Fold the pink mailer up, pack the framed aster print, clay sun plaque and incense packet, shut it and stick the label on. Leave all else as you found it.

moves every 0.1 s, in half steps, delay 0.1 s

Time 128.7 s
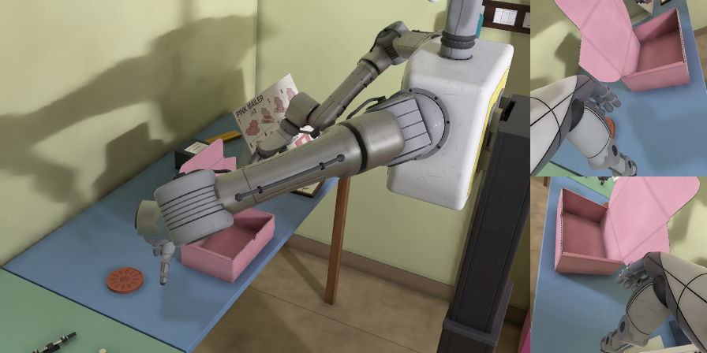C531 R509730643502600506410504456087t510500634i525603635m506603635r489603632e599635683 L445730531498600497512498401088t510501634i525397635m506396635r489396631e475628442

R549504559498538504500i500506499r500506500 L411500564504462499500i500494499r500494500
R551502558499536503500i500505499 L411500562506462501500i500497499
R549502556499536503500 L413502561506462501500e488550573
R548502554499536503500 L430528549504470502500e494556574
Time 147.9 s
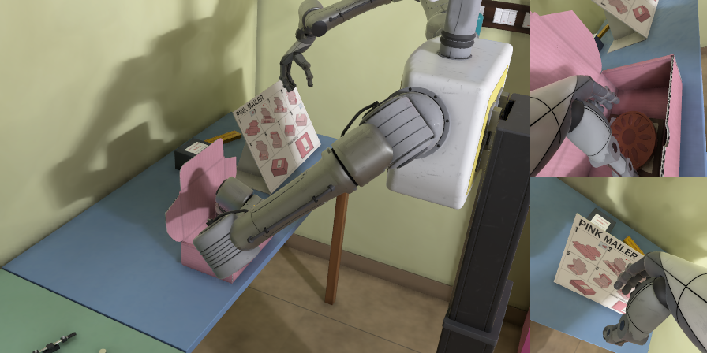C531 R529678700533592478424540551060t512513634i525589636m506589635r489590631e613587683 L481745590499600502522502403104t509510633i525388635m506388636r489388631e484673478

L484414455499490498500t501493501i500507501m500505500r500505500
L474438426499488498500t502490501i500510501m500508500r500508500
L468458406499486498500t502490500i500510500m500510500r500510500
L464472396499484498500t502491500i500509500m500511500r500511500
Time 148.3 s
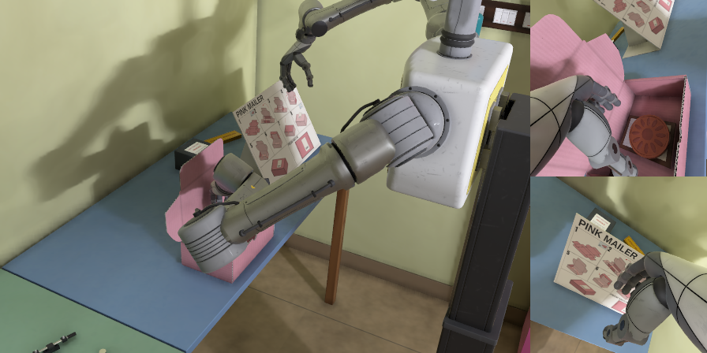C531 R529678701533592478424540550060t512513634i525589636m506589635r489590631e613587683 L478727581499600502529502404092t510503634i525396636m506392635r489393631e479664468

L462478396497482499500t502491500i500509500m500511500r500511500e506460412
L463478397498482501500t502490500i500509500m500511500r500510500e509456417
L464478399498484501500t502490500i500509500m500510500r500510500
L464478399499484498500t502491500i500509500m500510500r500511500
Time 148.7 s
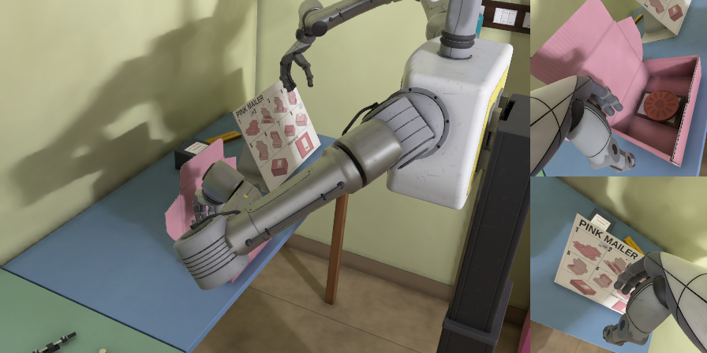C531 R529678700533592478424540551060t512513634i525589636m506589635r489590631e613587683 L470721559499600502541502409067t512490634i525408636m506407636r489407631e481655448

L463478397499484498500t502491500i500510500m500511500r500510500
L463478397499484498500t500497499i500503499m500502499r500505500
L464478399497482499500t501482497i499511498m500506499r500503500
L465478401498482501500t500501500i500502500m500503500
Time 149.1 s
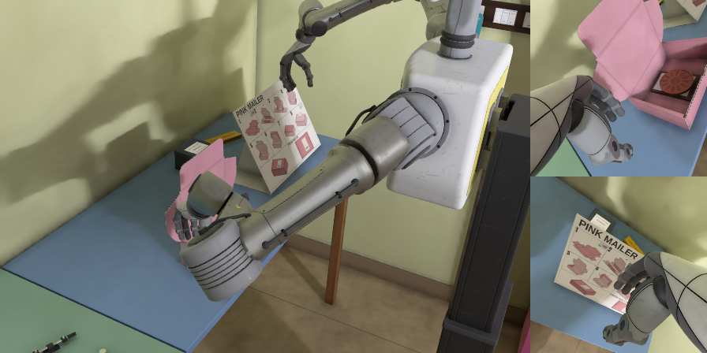C531 R529678700533592478424540551060t512513634i525589636m506589635r489590631e613587683 L462717540500600501551501414045t514480634i525419636m506418636r489418631e487644430

L464478399500484500500t500501501
L464478399499484498500e529428450
L464478399497484499500i500499500
R502498499 L467478407498484501500
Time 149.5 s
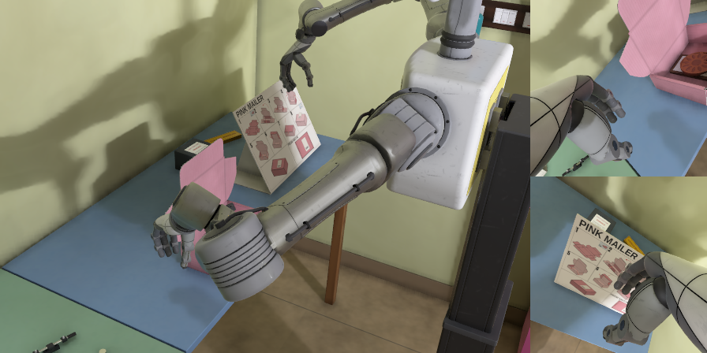C531 R529678700533592478424540551060t512513634i525589636m506589635r489590631e613587683 L454713518500600501561501421040t514477634i525422636m506421635r489420631e495630416

L480486441500490500500
hold
hold
hold
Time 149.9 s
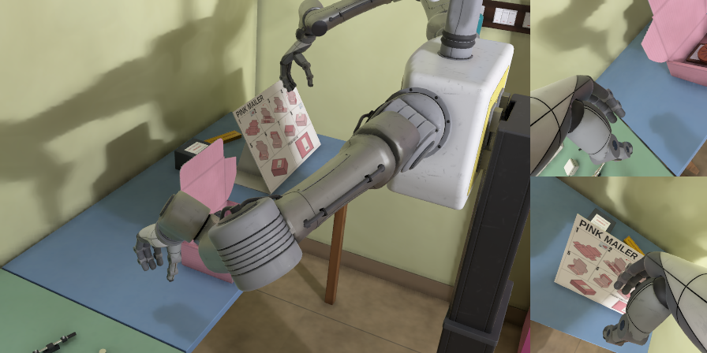C531 R529678700533592478424540551060t512513634i525589636m506589635r489590631e613587683 L449709502500600500568500427040t514478634i525421636m506421635r489420631e499621411

hold
hold
hold
hold
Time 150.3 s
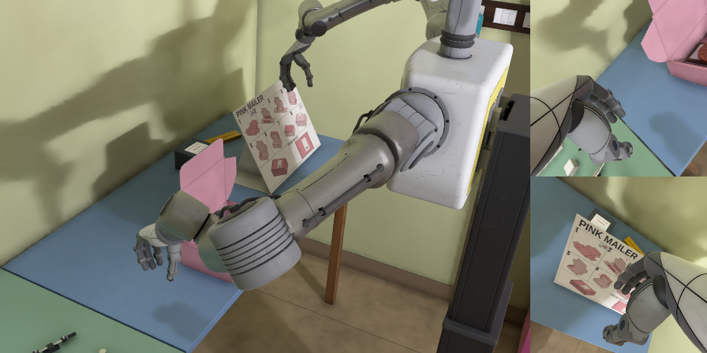C531 R529678700533592478424540551060t512513634i525589636m506589635r489590631e613587683 L448709503500600500568500427040t514478634i525421636m506421635r489420631e499621411

hold
L503500501
B506495502
B516486506
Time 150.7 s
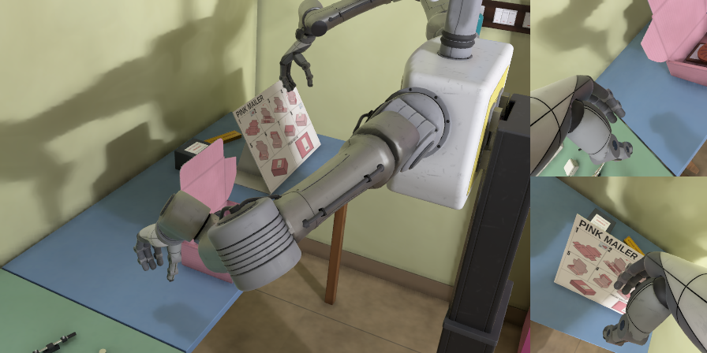C531 R529678700533592478424540551060t512513634i525589636m506589635r489590631e613587683 L449709503500600500568500427040t514478634i525421636m506421635r489420631e499622411

B526477511
B534470514
L499498510 B541465516
B545462517
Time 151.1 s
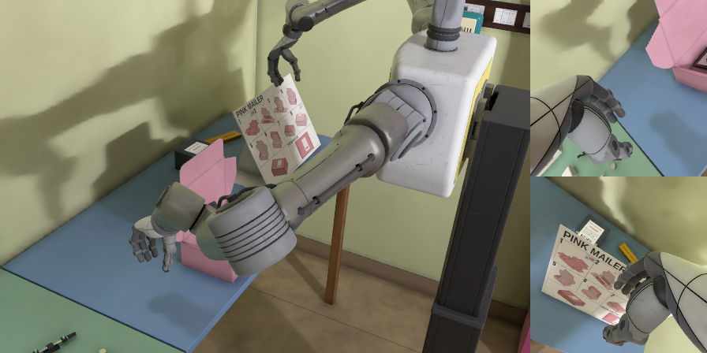C531 R519677710534592479422540548060t512513634i525589636m506589635r489590631e603587696 L445709510500600500570500429040t514478634i525421636m506421635r489420631e497622421

B545461518
B541464517
B535470514
B526477510
